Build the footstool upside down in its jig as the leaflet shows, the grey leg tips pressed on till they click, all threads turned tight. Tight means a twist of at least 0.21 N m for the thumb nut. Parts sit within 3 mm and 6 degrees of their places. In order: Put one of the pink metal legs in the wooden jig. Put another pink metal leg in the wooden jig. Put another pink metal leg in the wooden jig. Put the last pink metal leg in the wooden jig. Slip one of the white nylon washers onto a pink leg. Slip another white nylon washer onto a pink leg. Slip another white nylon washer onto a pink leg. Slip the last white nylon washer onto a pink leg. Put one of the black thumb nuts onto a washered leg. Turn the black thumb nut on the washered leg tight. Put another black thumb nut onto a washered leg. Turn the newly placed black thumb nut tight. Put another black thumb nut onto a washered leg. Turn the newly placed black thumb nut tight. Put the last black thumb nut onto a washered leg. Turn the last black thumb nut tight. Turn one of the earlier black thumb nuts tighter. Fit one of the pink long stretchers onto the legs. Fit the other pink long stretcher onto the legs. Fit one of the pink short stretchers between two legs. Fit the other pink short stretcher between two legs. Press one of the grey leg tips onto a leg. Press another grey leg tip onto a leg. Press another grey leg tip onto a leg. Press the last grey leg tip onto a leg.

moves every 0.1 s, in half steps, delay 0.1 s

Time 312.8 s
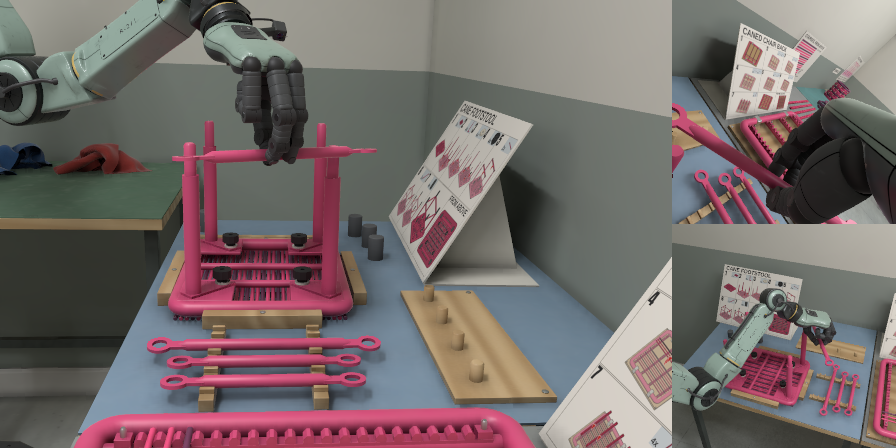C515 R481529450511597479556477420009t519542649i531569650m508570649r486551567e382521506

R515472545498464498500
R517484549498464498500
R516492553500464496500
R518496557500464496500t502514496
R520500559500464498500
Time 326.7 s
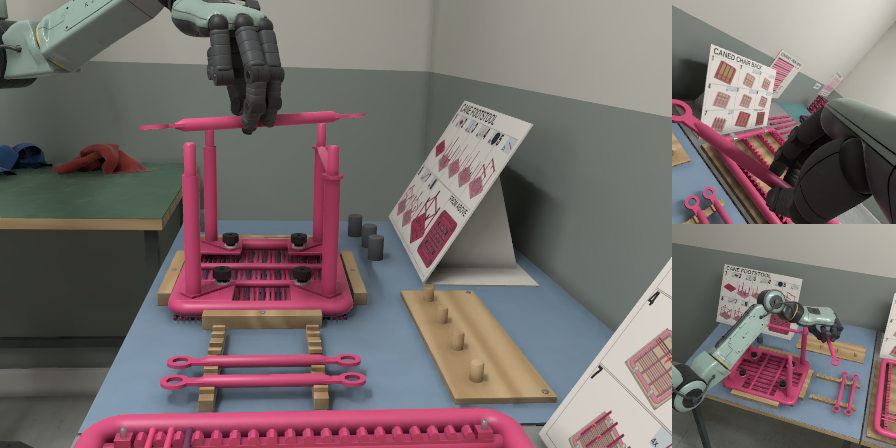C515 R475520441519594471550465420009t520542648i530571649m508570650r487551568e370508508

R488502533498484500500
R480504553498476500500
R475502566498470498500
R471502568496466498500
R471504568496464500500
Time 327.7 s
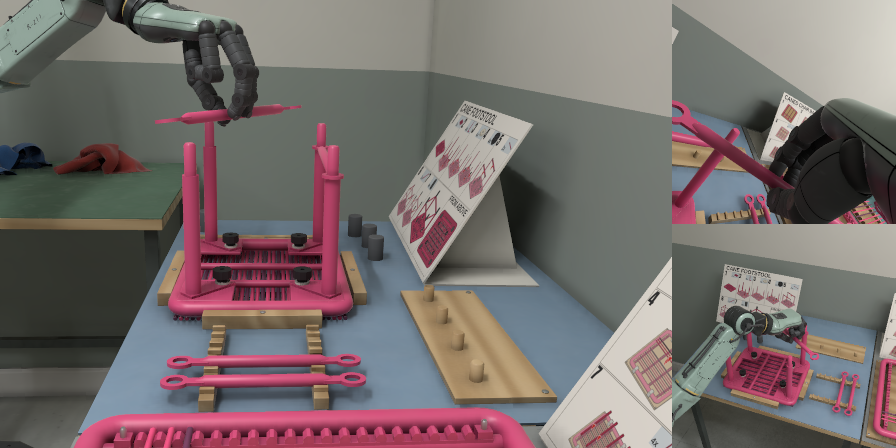C515 R463522471534592479580460456009t519542648i530571649m508570650r487551568e344518518

R472502554500464496500
R472504552500464496500
R473506550500464498500
R475508546502464498500
R477512543502464496500
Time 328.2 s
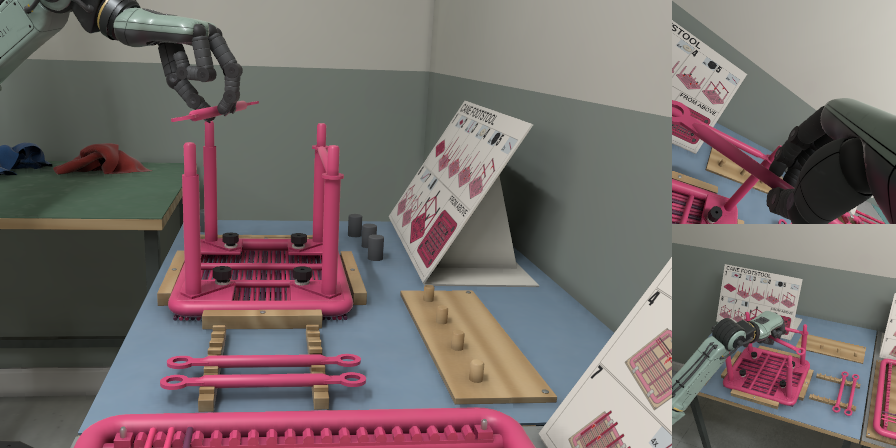C515 R456522486541591491589458486009t519542648i530571649m508570650r487551568e332519521

R482516533504468496500
R487518521504472498500
R493514512504482500500
hold
hold
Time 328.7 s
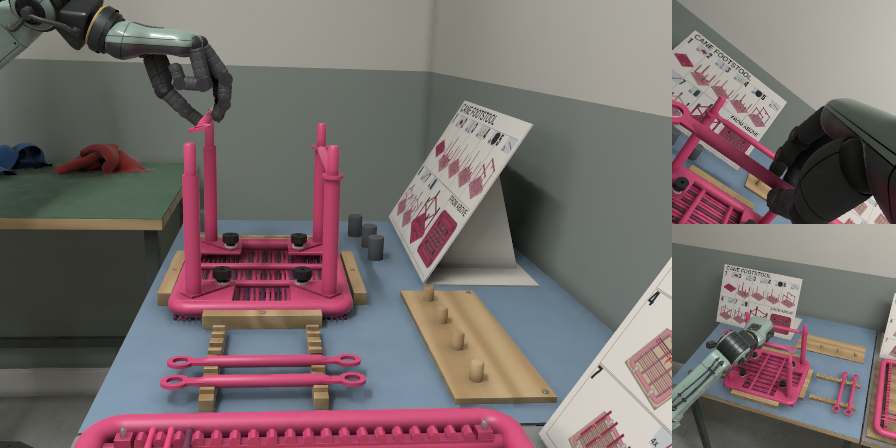C515 R451526495544590504589456509009t519542648i530571649m508570650r487551568e329519523

hold
R496504500499500512500
R492508499496502524500
R492508499496502526500
R492510499496502524500
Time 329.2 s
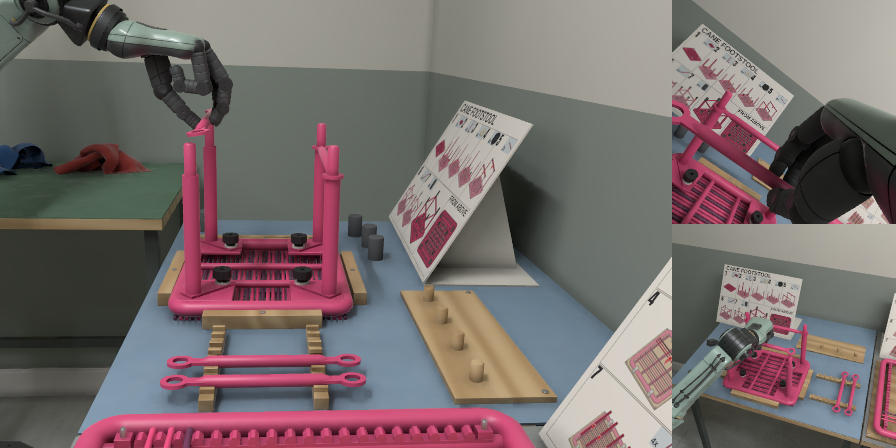C515 R450527495536593503593464509009t519542648i530571649m508570650r487551568e332519521

R494510500497500518500
R496510502497500510500
R498512500
R498514500
R500516500
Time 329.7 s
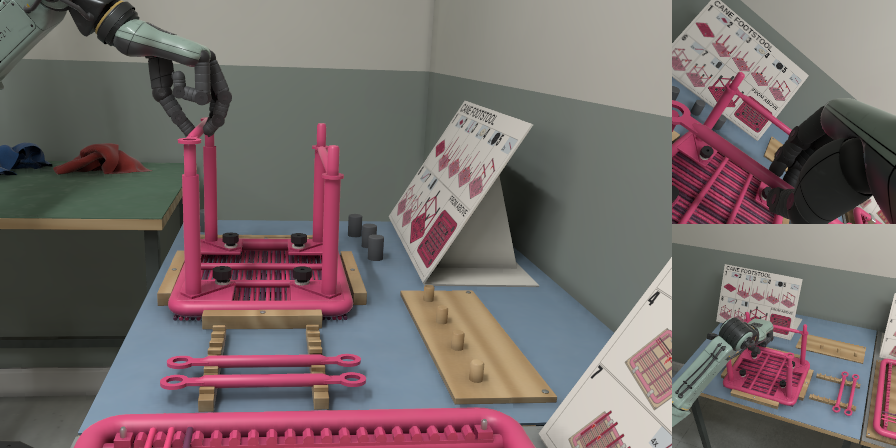C515 R448531494523597501597477509009t519542648i530571649m508570650r487551568e335519520

R500520500
R500526500
R500530500
R500530500
R498528500
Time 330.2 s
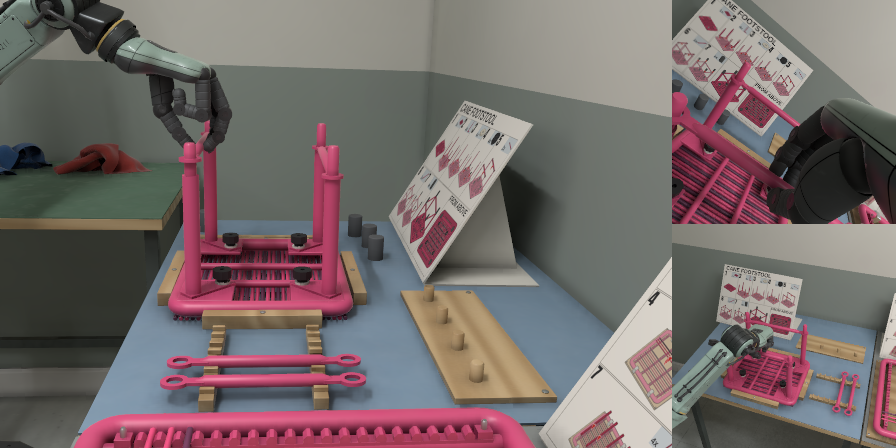C515 R448537494523597501597477509009t519542648i530571649m508570650r487551568e333519521

R498516500
R500504500
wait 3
Rt500505499i500498500m500497499
Rt501500500i500499500m500499500
Rt500499500i500501500m500501500
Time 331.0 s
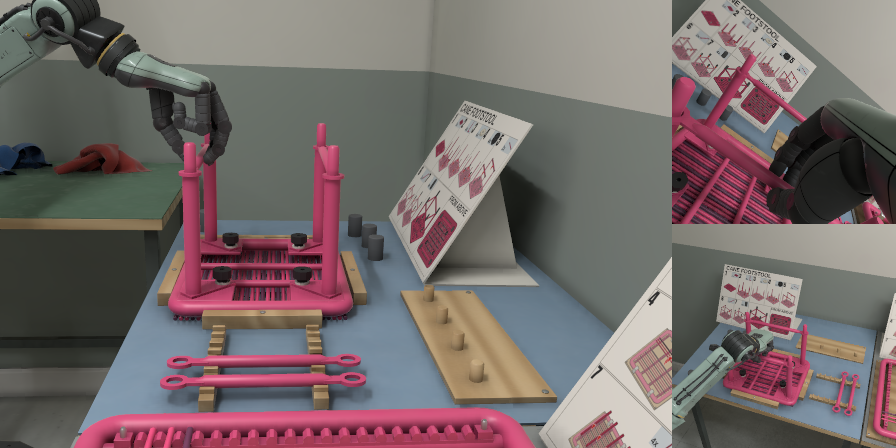C515 R448541494523597501597477509010t519541648i530571649m509570650r487551568e332519521

hold
Rt499500500i500502500m500502500
Rt500499500
Rt500497500i500504500m500504500
Ri500502500
Rt500497500i500502500m500504500r500499504
Rt500498500i500502500m500503500r500499506
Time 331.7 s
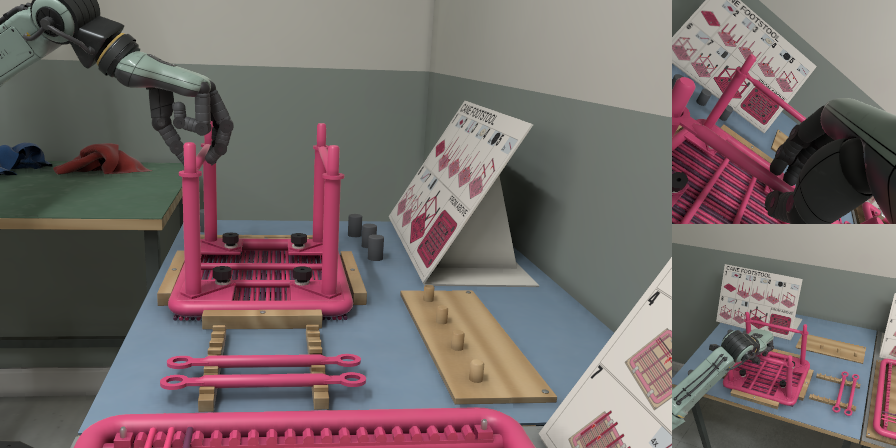C515 R448541494523597501597477509018t519538648i530575649m509575650r487551568e332519521

Rt500498501r500499506
Rr500499506
Ri500501501r500499506
Rr500498505
Rr500499503
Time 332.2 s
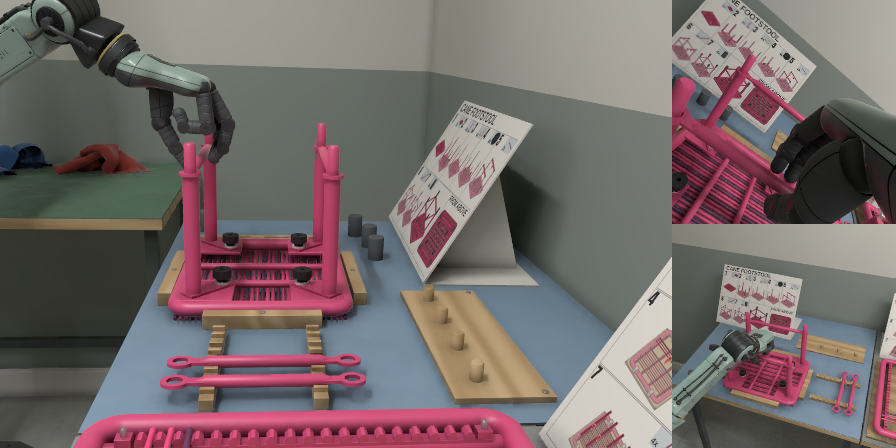C515 R448541494523597501597477509023t519535649i530577650m509578650r487549577e332519521

R500492500
R500478500
R500468496500504500500t500502500i500499500
R503464488500510502500t501506499i500497499m499498499r500500499
R504462474502516504500t500502500m500498500r500500501
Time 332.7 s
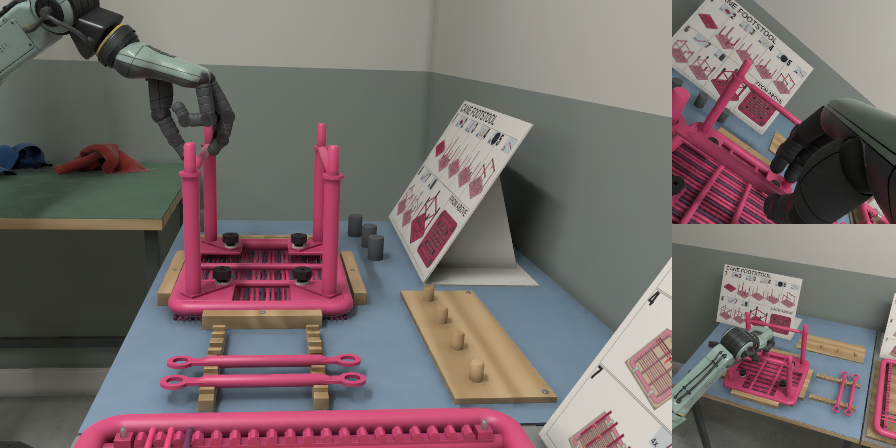C515 R448537494523597500597477507023t519535649i530577650m509578650r487548580e333519521

R503460456502524506500t500502500m500499500r500500501
R504462440499532508500t500505498i500497499m500498499r500500499
R506466434499534508500t500500499i500502501m499500500r500500499
R507474430502532506500t500498500i500501501m500499500
R505484428502532506500r500500501
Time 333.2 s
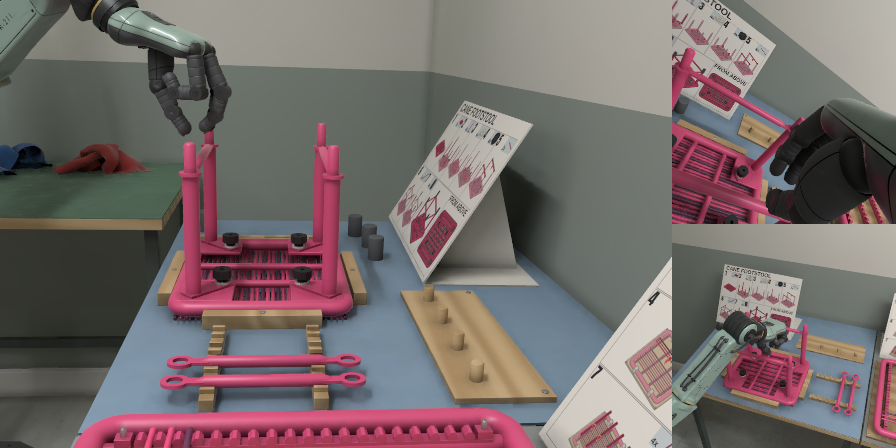C515 R449527481518598496597482484014t520541647i530574649m508575649r487548579e341518516

R505490426500534506500t500498501
R507498424500534504500
R509506426500532504500
R509516428502530504500
R508518438500526502500
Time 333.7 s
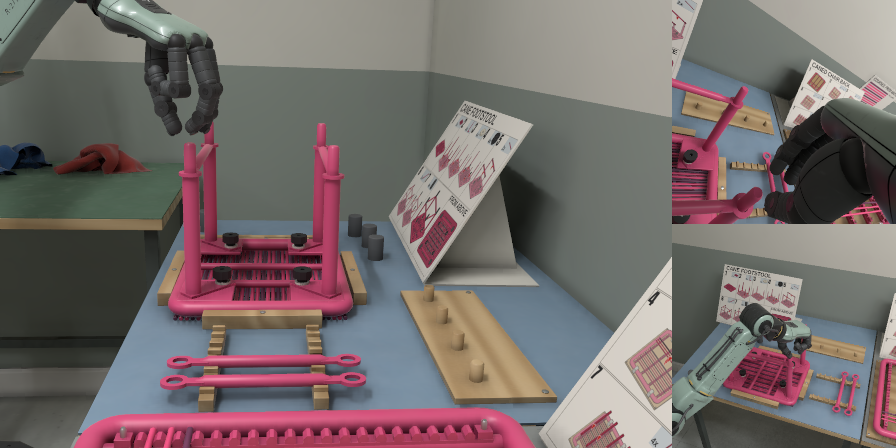C515 R451525461511599494588487454018t519538649i530575650m508575649r487548580e351515510

R507518456498518500500
R504512476498510500500
R501506492
R500500500498502500500
hold
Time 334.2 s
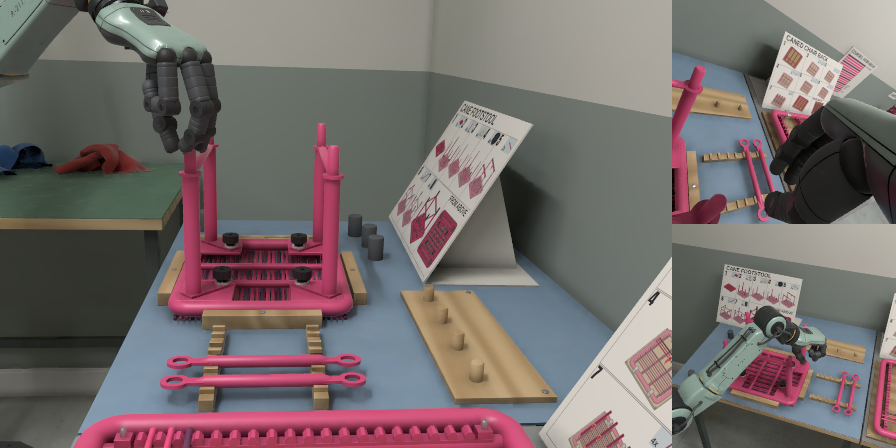C515 R452529450509599493580488441018t519538649i530575650m508575649r487548580e354514507

R500500500
B504500500
B514500500
B527500500
B539500499
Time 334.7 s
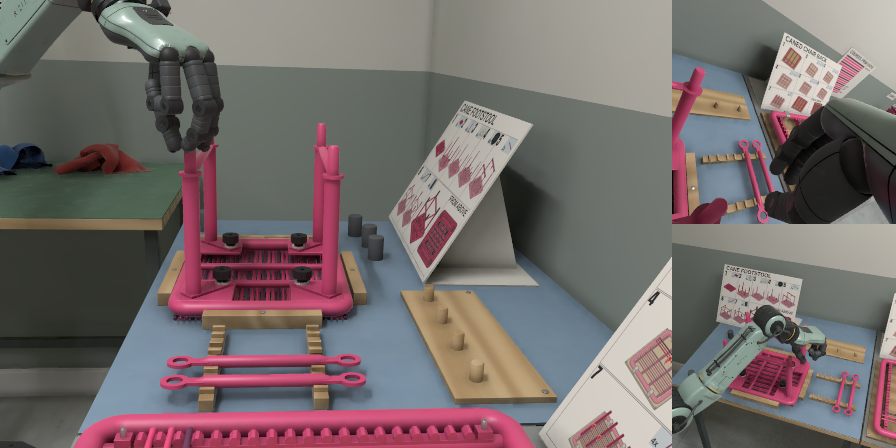C515 R454528450510599492580488441018t519538649i530575650m508575649r487548580e356514508

B547500498
B548500499
B544500499
B535500499
B522500499
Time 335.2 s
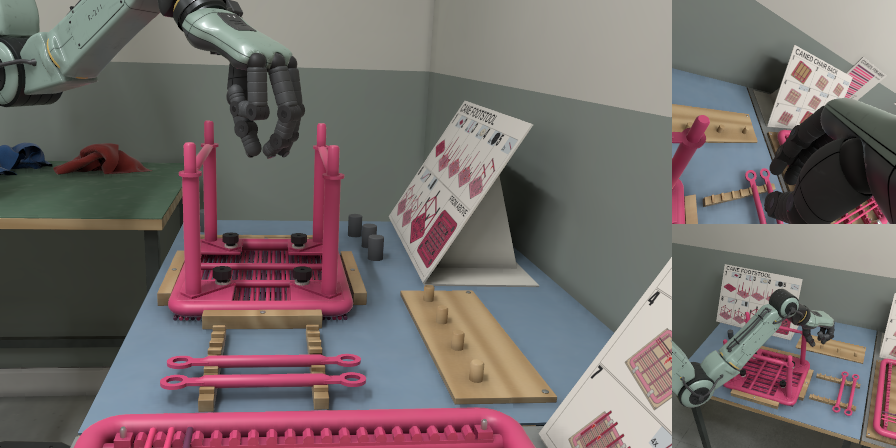C515 R479529451509599492580488441018t519538649i530575650m508575649r487548580e380514508

hold
hold
hold
hold
hold
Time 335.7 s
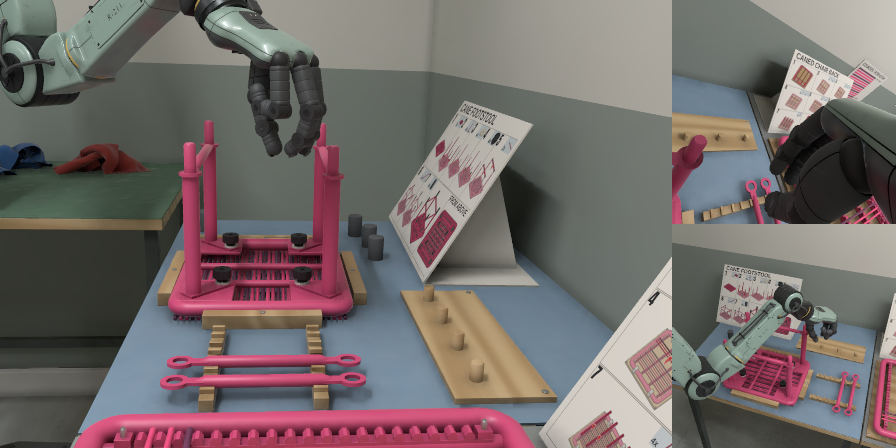C515 R483529450509599492580488441018t519538649i530575650m508575649r487548580e385514508

hold
hold
hold
hold
hold
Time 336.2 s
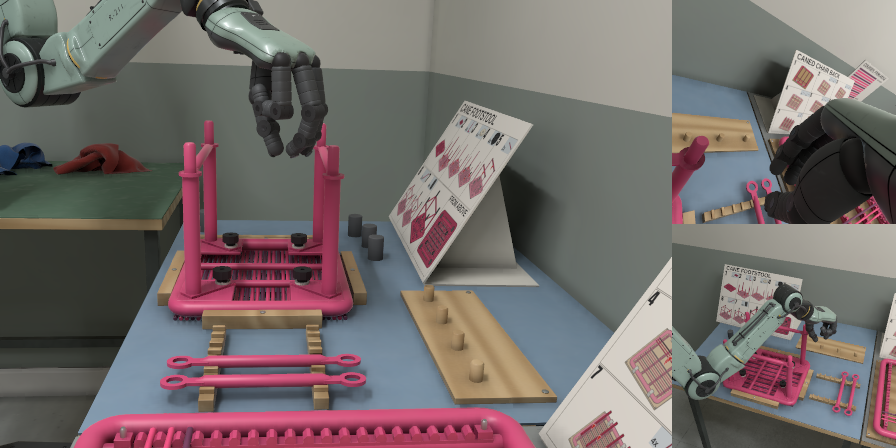C515 R484529451509599492580488441018t519538649i530575650m508575649r487548580e385514508

R503518488502508502500
R502536474502516502500
R503554458504524502500
R502568446504532504500
R502576440504536504500
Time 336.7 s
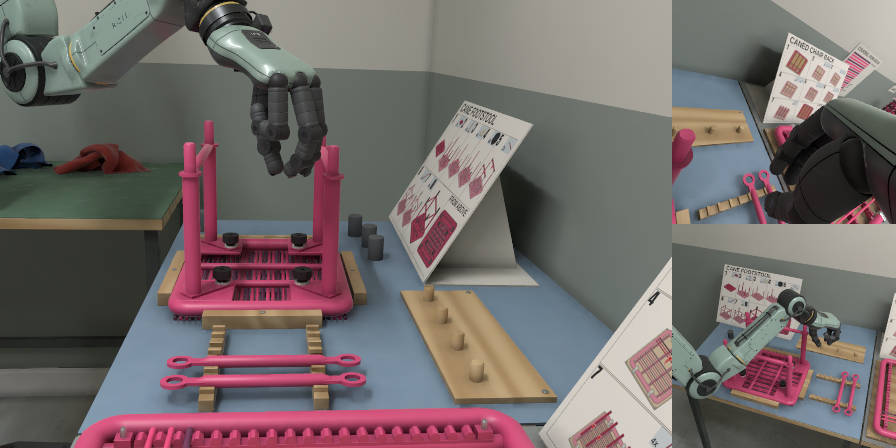C515 R484536445507600493573490432018t519538649i530575650m508575649r487548580e387514507

R502576438504536502500
R502574438502536502500
R502574438502538502500
R502572438502536500500
R502568440502534500500
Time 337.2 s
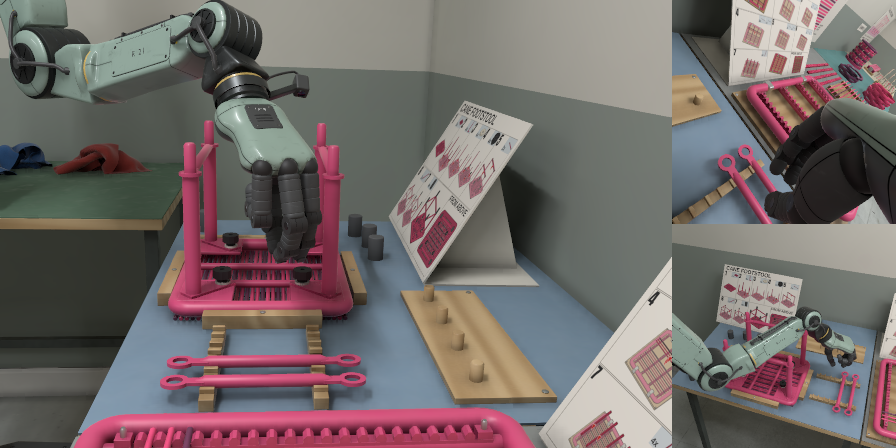C515 R485557429501600497546496411018t519538649i530575650m508575649r487548580e394510501

R502562448502532500500
R501554454502528500500
R501550460500526500500
R502544468500524500500
R504536476500518500500
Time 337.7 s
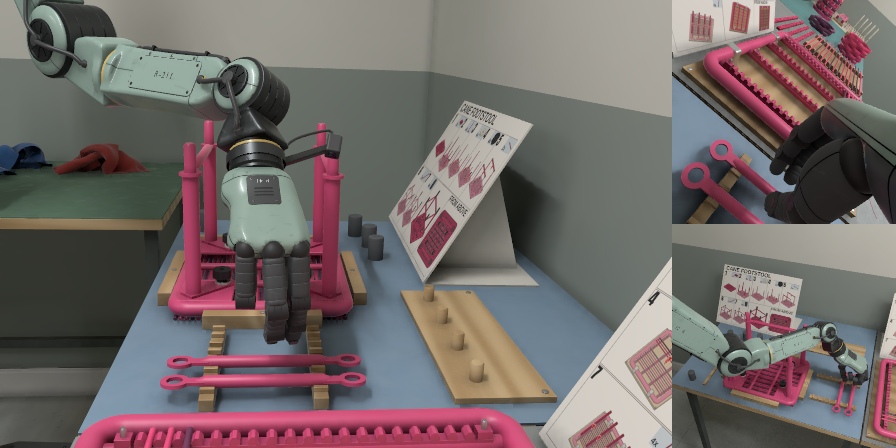C515 R485574415500600499519499402018t519538649i530575650m508575649r487548580e406501492

R503518488500510500500
R500504498
hold
hold
R498514500
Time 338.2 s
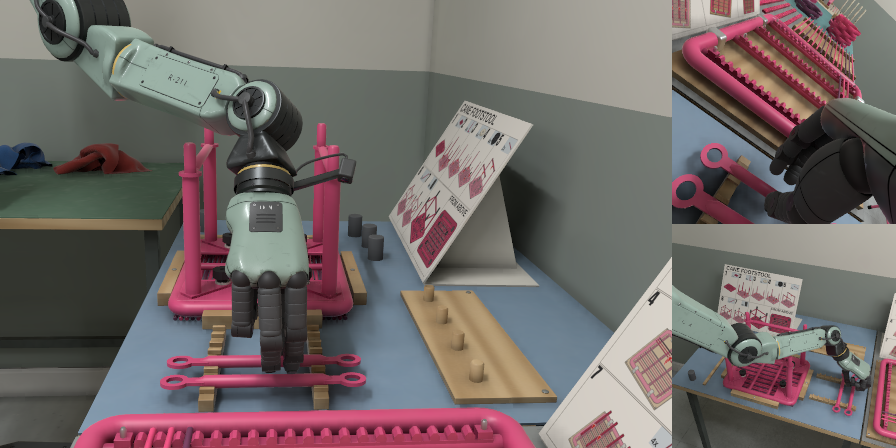C515 R486578411500600500510500400018t519538649i530575650m508575649r487548580e411496488

R496530498
R496534498500502500500
R500528498
R500516500
hold
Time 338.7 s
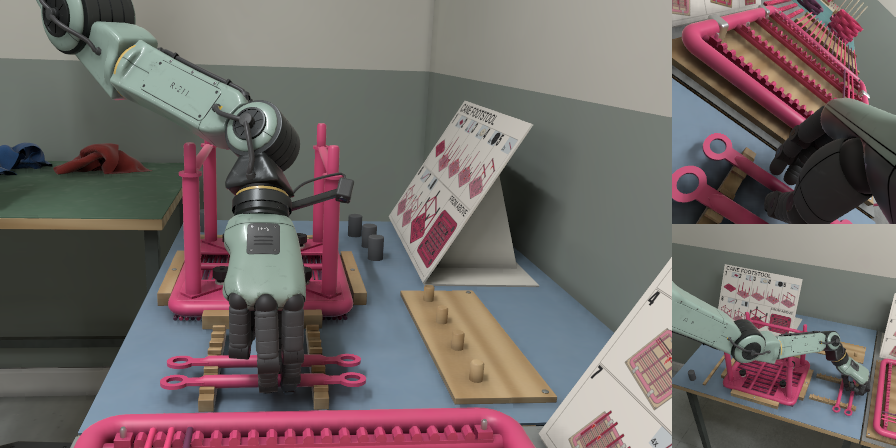C515 R485585411500600500509500400018t519538649i530575650m508575649r487548580e414493486

R500500502
Rt500502500i500497500m500499501
R500500500t500505500i500494500m500496501
Rm500495500
Rt500505500i500499499m500494499
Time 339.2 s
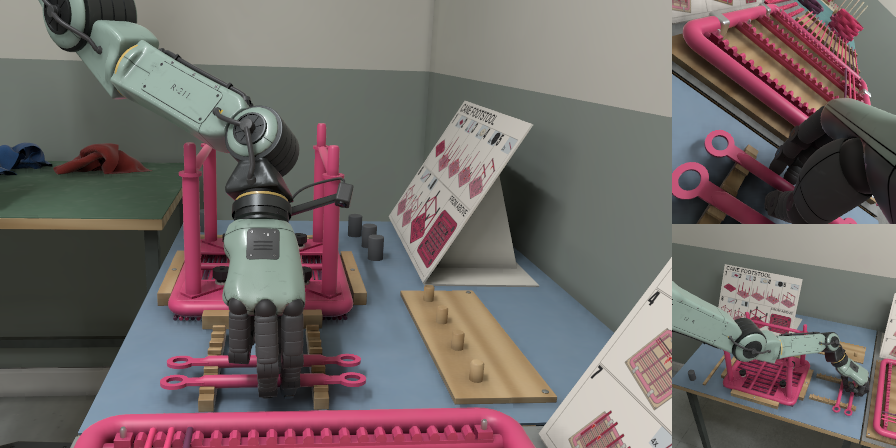C515 R485586411500600500509500400015t520539649i530573651m508574650r487548580e414493486

Rt500502500m500499499
Rt500504499i500495499m500497499r500500499
Rt501508497i499492499m499495498r500500496
Rt501512496i499490498m499492497
Rr500500496
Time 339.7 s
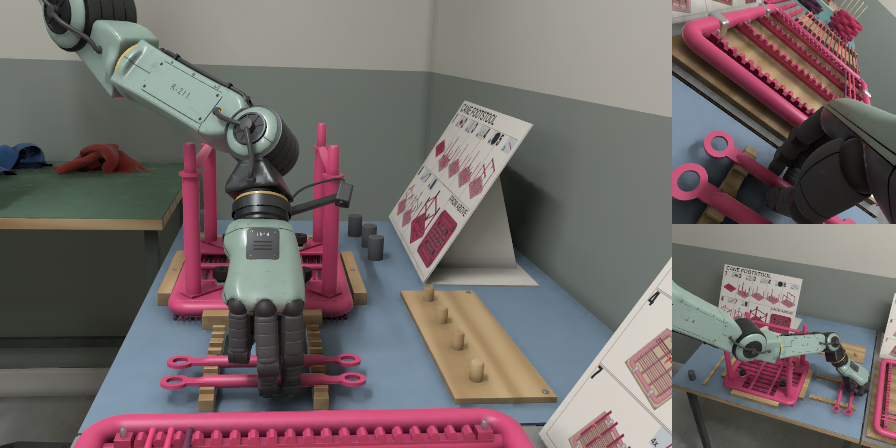C515 R485586411500600500509500400010t520543649i531572651m508572650r487548579e414493486

Rr500500497
Rr500500497
Rr500500497
Rr500501497
R500496502
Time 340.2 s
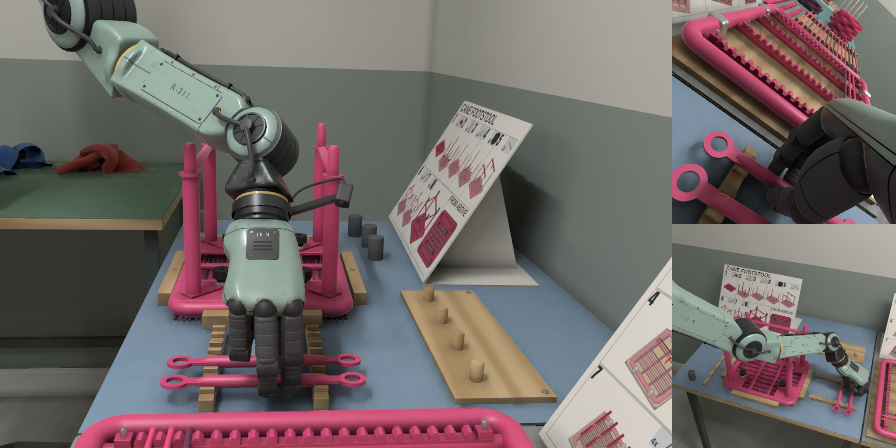C515 R485586411500600500509500400009t520543648i531571651m508571650r487548573e414493486

R500482502r500501497
R500464504
R499448512m500494497r500501497
R497438522502500500500
R496434532
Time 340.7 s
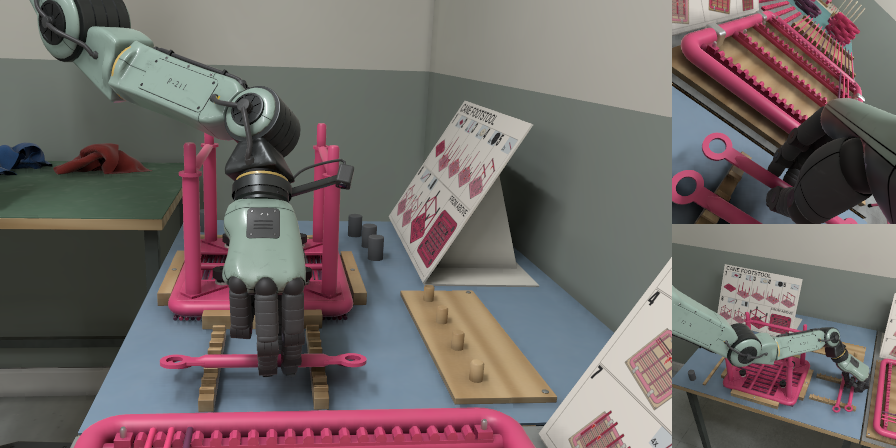C515 R485579412500600500509500400009t519542649i531570650m508571650r487550569e410497489

R497432544504500500500r500501499
R496432554
R494430560504498502500
R494428566504498502500
R493426570504500500500
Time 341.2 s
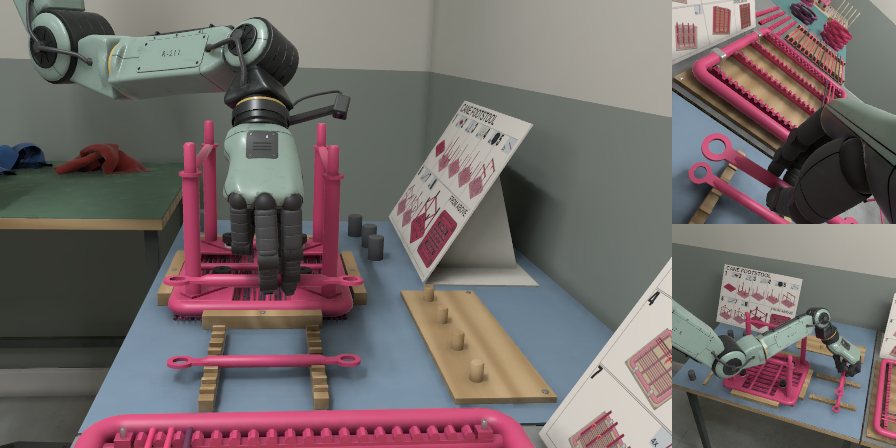C515 R484560425500600502510502400009t519542649i531570650m509571650r487551567e402505498

R493430572506500502500
R493430572506500502500
R495430572506500502500
R495432574506500502500
R493436574506500502500
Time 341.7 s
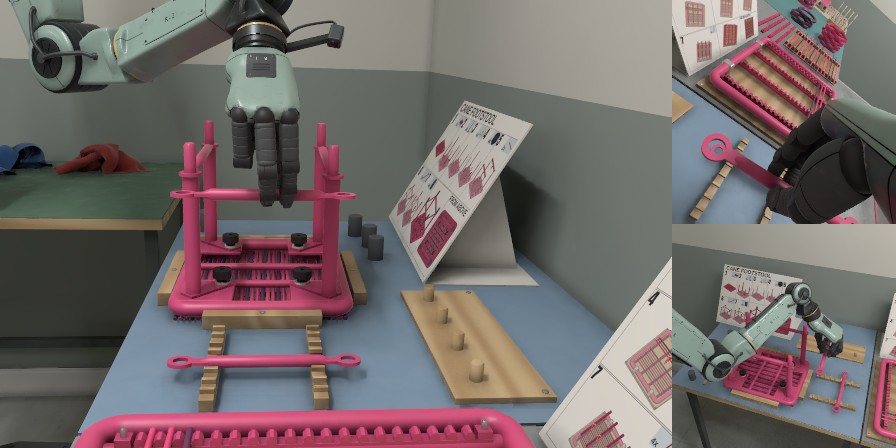C515 R481540444501600505510505401009t519542649i531570650m509571650r487551567e400508505

R493444572506500502500
R494454566506500502500
R494472552
R498486534
R501496516502500500500
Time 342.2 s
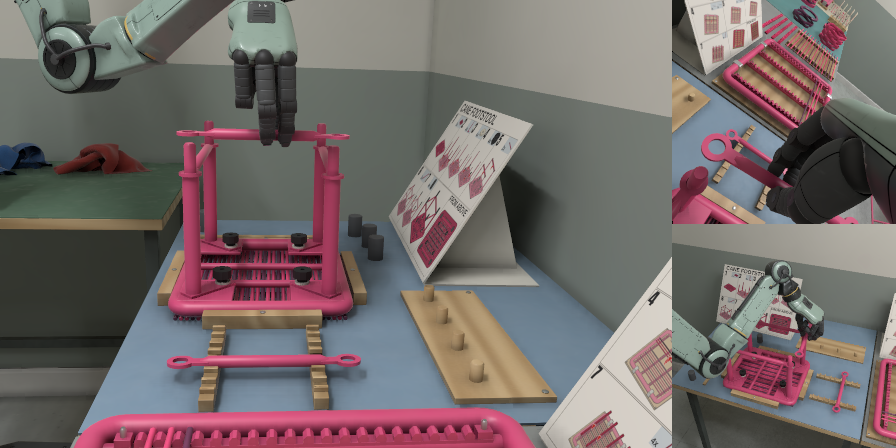C515 R479526463500600508510508401009t519542649i531570650m509571650r487551567e401509511

hold
R500500500
hold
R498502502
R495508510502504500500
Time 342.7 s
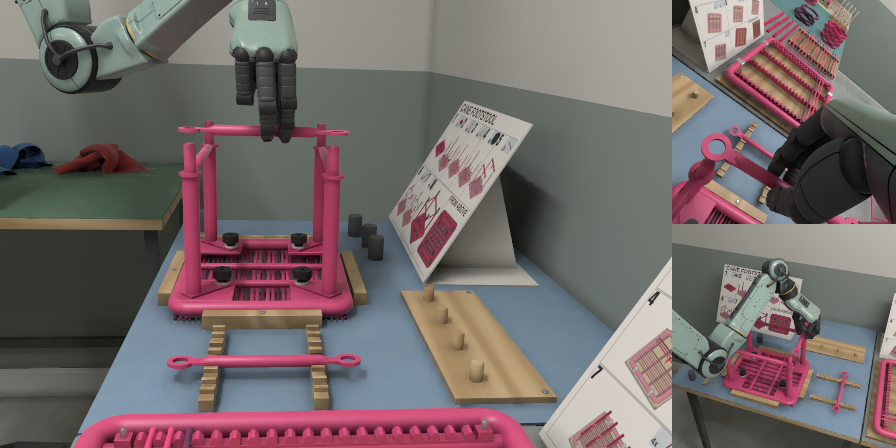C515 R479526465500600509510509401009t519542649i531570650m509571650r487551567e401509511

R495514516
R495516516502504498500
R495514510t502513496m499495498
R498512504
R500514502
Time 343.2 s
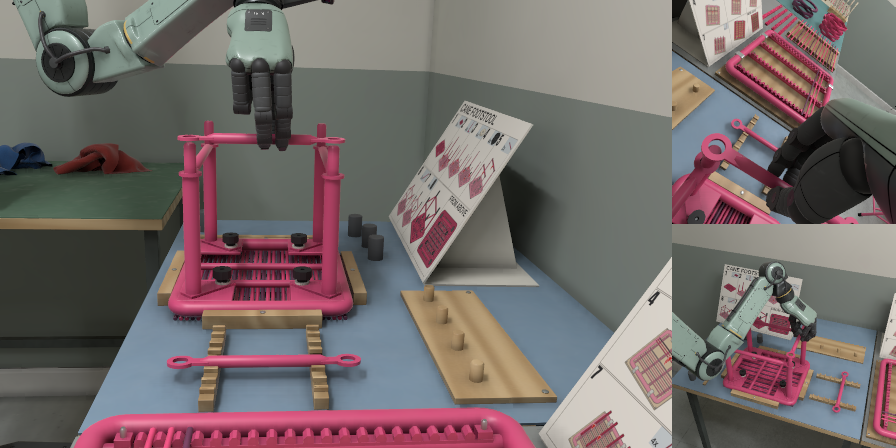C515 R478529468501599511507511401009t519542649i531570650m508571650r487551567e398510513

R500516500
R500518500500502500500
R500524500
R500530500
R498532500
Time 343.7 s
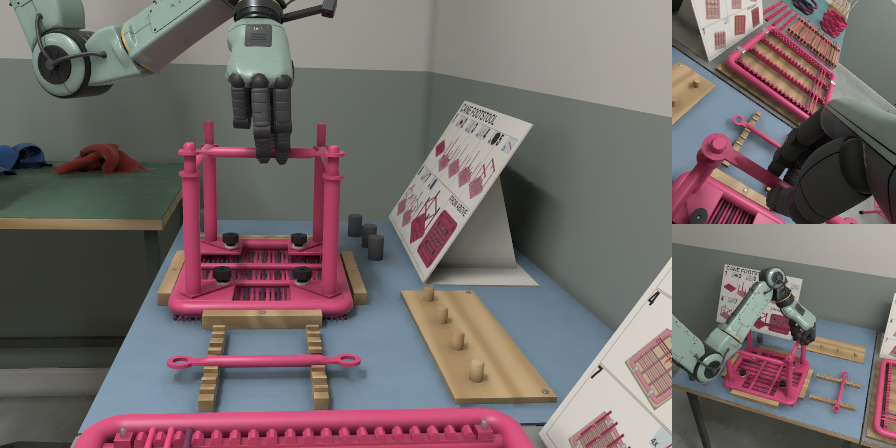C515 R478534468501599511506511401009t519542649i531570650m508571650r487551567e397511514

R498526500
hold
R500502500
hold
R500500500
Rt501508497i499495498m500497498
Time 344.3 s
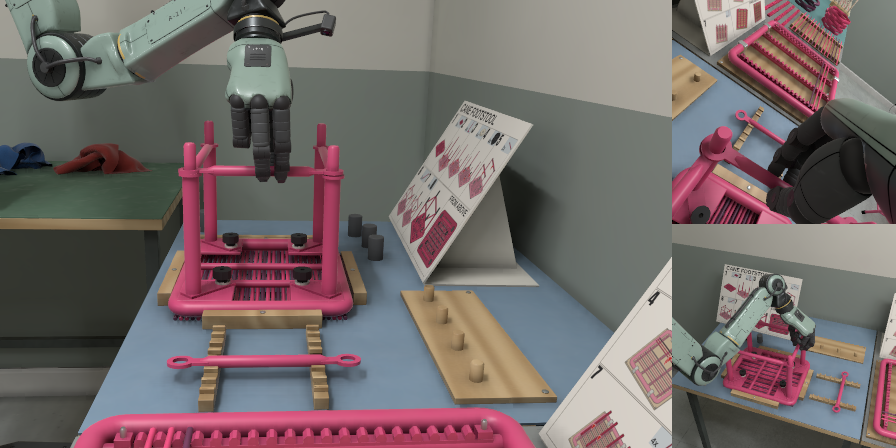C515 R478540468501599511506511401009t519542649i531570650m508571650r487551567e394512514

Rt500502500i500499500m500499500
Rt500499500i500501500m500501500
hold
Ri500501500m500501500
Rt500499500i500501500m500501500
Rt500496500i500504500m500504500
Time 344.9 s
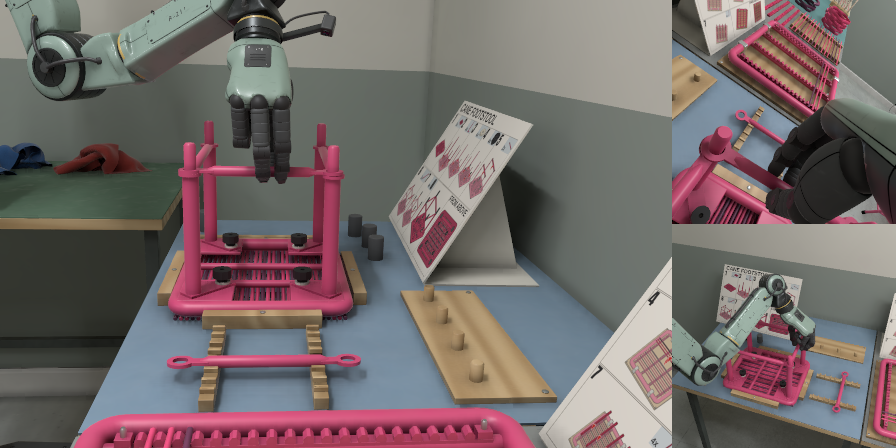C515 R478540468501599511506511401012t519540649i531571651m508572650r487551567e394512514

Rt500493500i500507500m500506500r500498504
Rt500495500m500505500r500497507
Ri500503500m500502500r500497508
Rr500499507
Rr500500505
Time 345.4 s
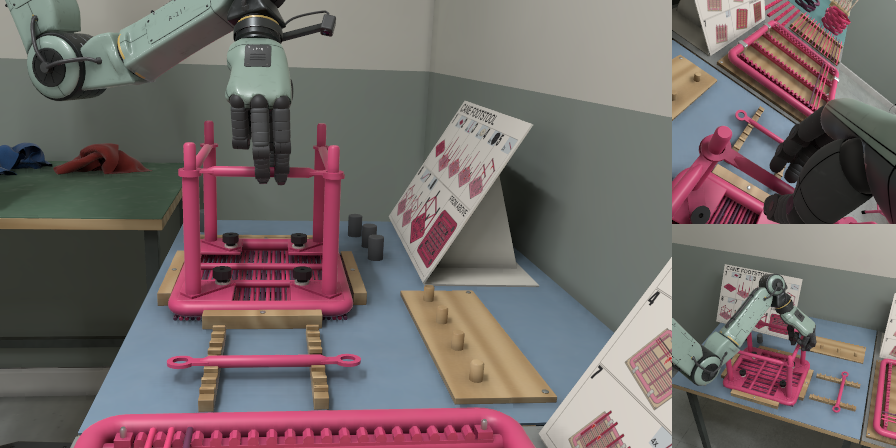C515 R478540468501599511506511401024t519535649i531578651m508578650r487548574e394512514

Rr500500504
hold
hold
R500486500
R500472498t500502500i499497500m500497500
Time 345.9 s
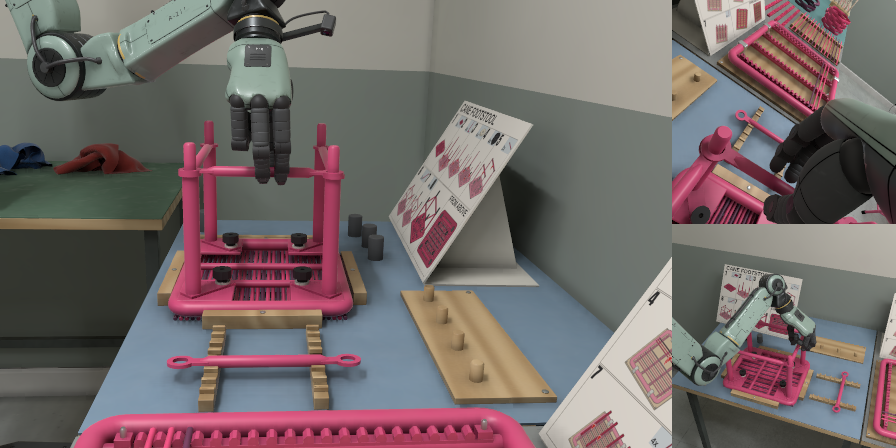C515 R478540468501599511506511401024t519534649i531578651m508578650r487548579e394512514

R503470490t501503499i499496499m500498499
R505476480t501507498i499494498m500496498r500501498
R506488466t500501500i500499500m500499500r500501500
R505502452500498502500t500503500i500498500m500498500
R504530444t500506499i500497499m500497499r500500497
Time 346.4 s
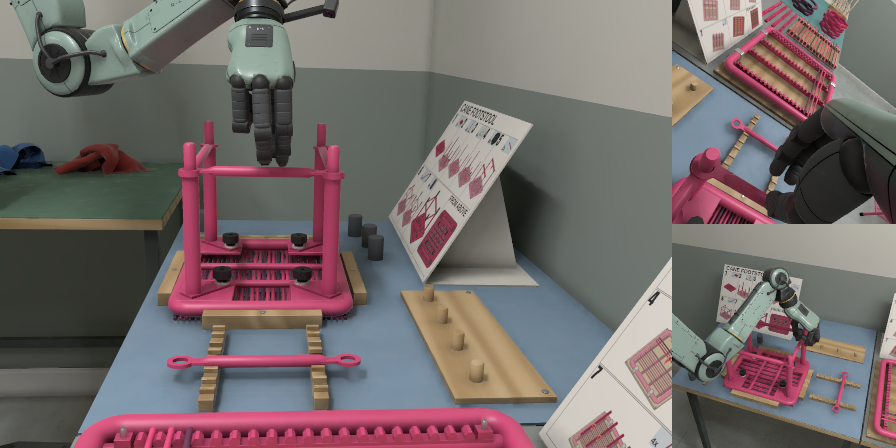C515 R479534464501599511506511401015t520539648i530573649m508574649r487549578e398510512

R500556442502498500500t500499500i500501500m500500501r500500501
R502572440m500501501
R504576436500498500500m500502501
R508578434t500498501
R510580435
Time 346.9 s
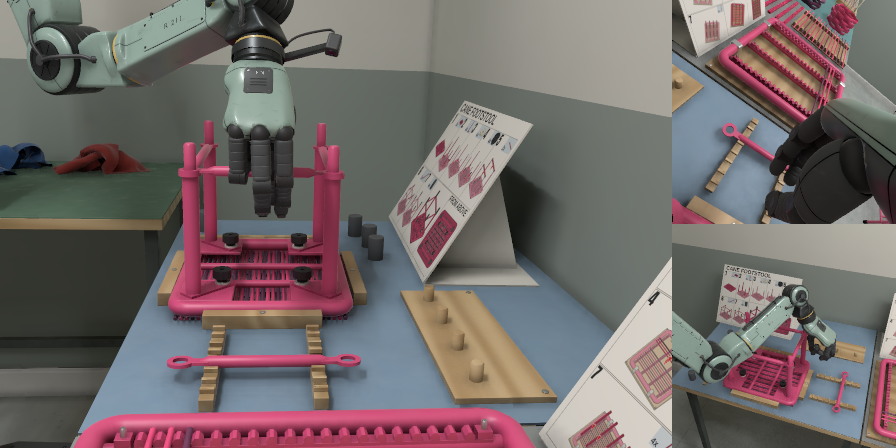C515 R480548447499599513508513401017t520538648i530574650m508574650r487549580e398509505

R508580434
R508578434498498498500
R508574436
R508568442
R507552454498500500500
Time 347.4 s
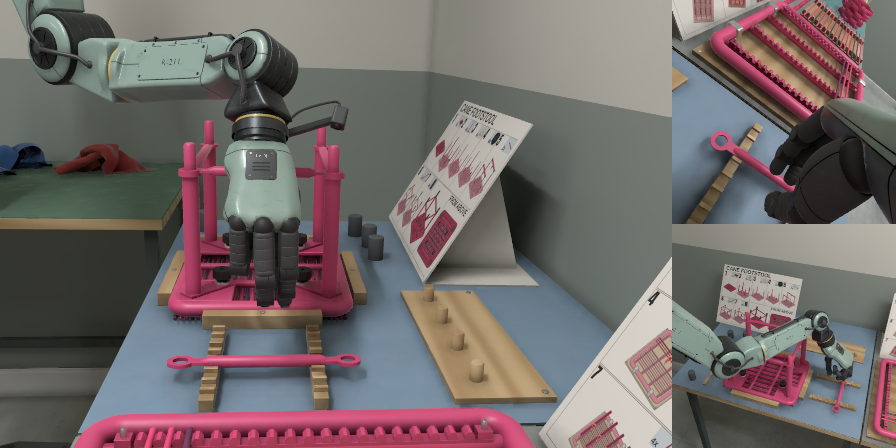C515 R483570429498599513509513401018t520538649i530575650m508575650r487549580e403504496

R506534468
R503516484
hold
hold
hold
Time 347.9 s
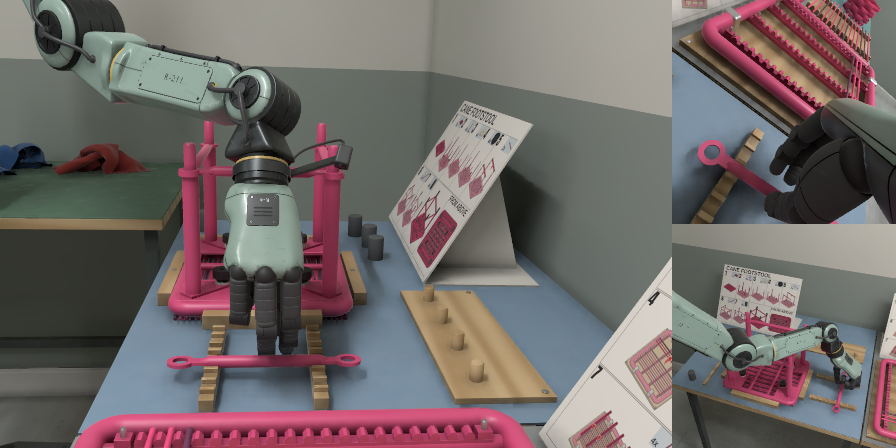C515 R484578422498599513509513401018t520538649i530575650m508575650r487549580e408499491

hold
hold
R502516500
R504530500500498498500
R504534500
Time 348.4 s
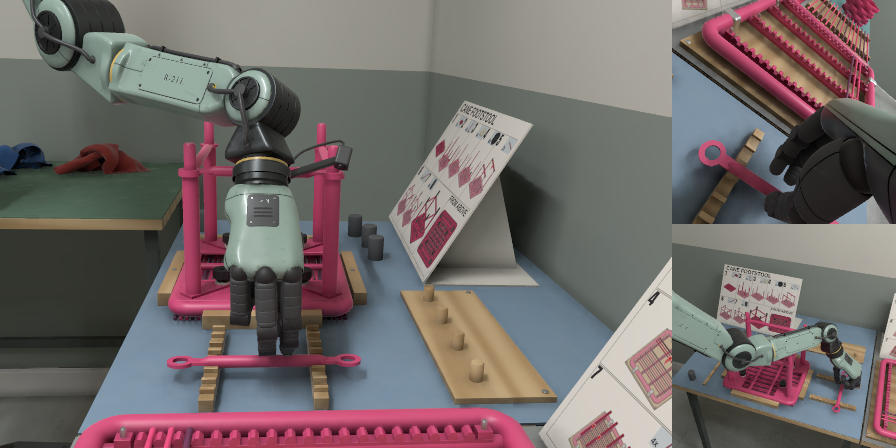C515 R484580422499599512509512401018t520538649i530575650m508575650r487549580e408499491

R502530500500500500500
R500518500
R500506500
hold
Rt500502500i500498500m500498500
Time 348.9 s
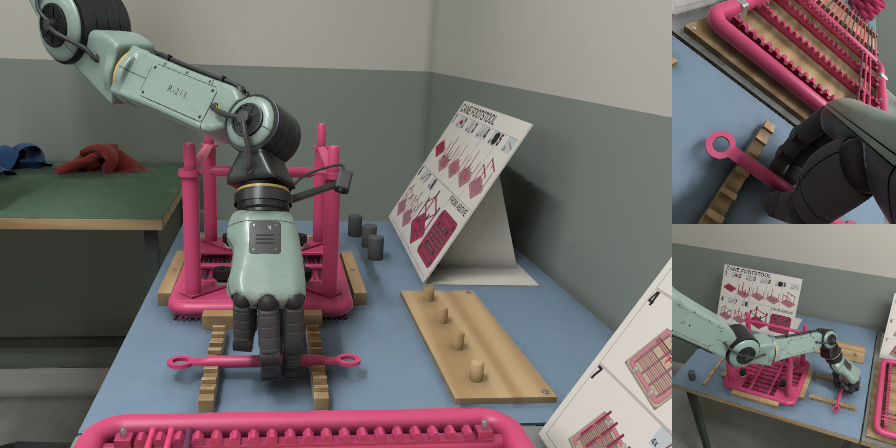C515 R485586422499599512510513401018t520538649i530575650m508575650r487549580e410497489

Rt500505500i500495500m500495500
Rt500505500
Rt500505500i500495500m500495500
Rt500501499i500499499m500499499
Rt500506498i500497499m500497498r500500499
Rt501511496i499495498m500495497r500500496
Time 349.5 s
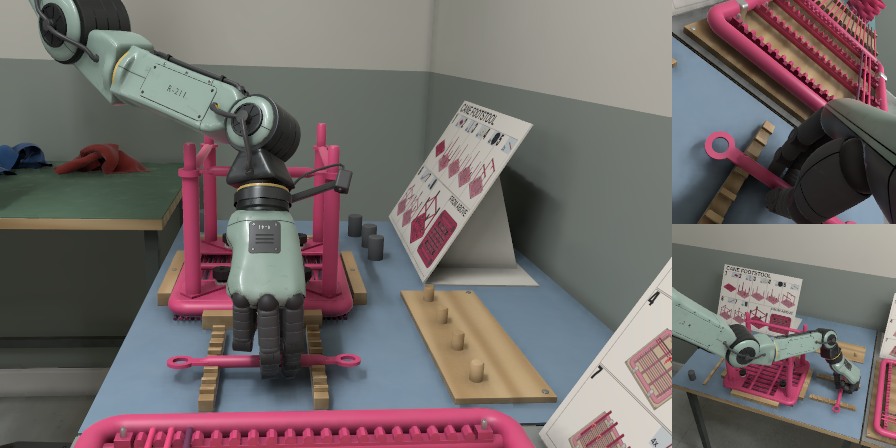C515 R485586422499599512510512401011t520541649i531571651m508571651r487549580e410497489

Rt501513496i499493498m500494497
Rr500500496
Rt501511497m499494498r500500497
Rr500500497
Rr500500497
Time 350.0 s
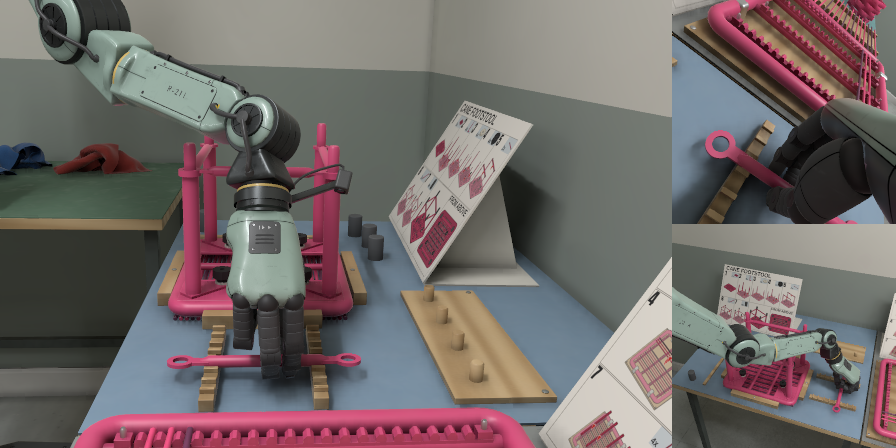C515 R485586422499599512510512401009t520543648i531571650m509571649r487549575e410497489

Rr500501497
R500496500
R500486500r500501497
R500474502
R504468506502500500500r500501497
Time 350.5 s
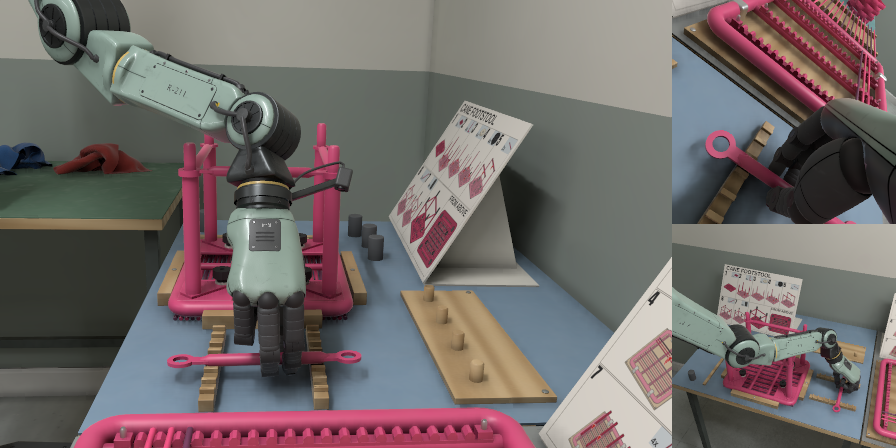C515 R485585422499599512510512401009t520542648i531571650m508571650r487550571e410497490

R509464513504500502500
R514448525504500502500
R517430537504500500500
R515420547504500500500
R514416553
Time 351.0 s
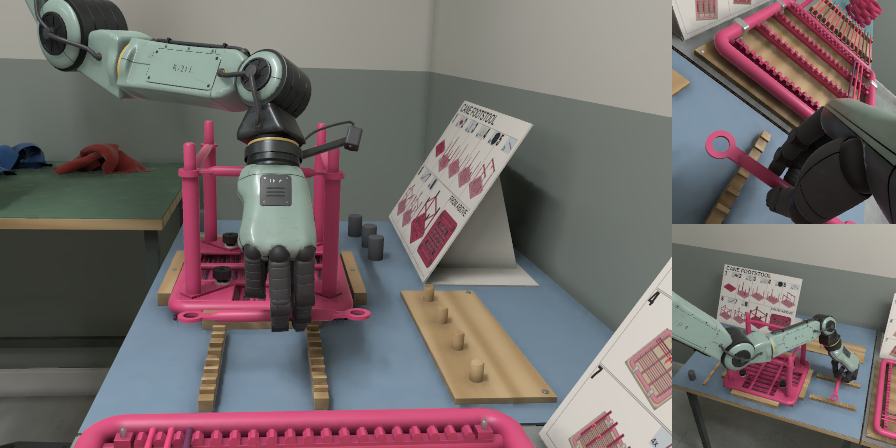C515 R488572427499599515510515402009t520542648i531570650m508571650r487551568e408500493

R514416555
R514416557
R514418559504500500500
R514418561
R514418563
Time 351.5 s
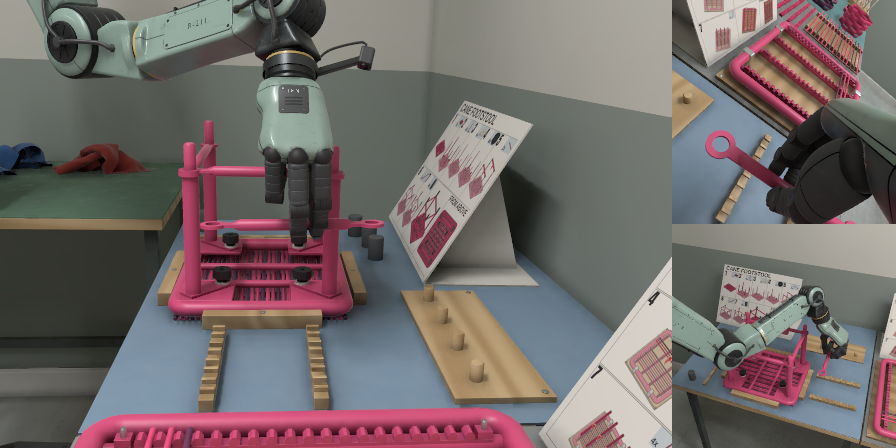C515 R491548443499599516510516402009t520542648i531570650m508571650r487551568e408502500

R514422565502500500500
R515426567502500498500
R517430571
R519438573502500498500
R519450569
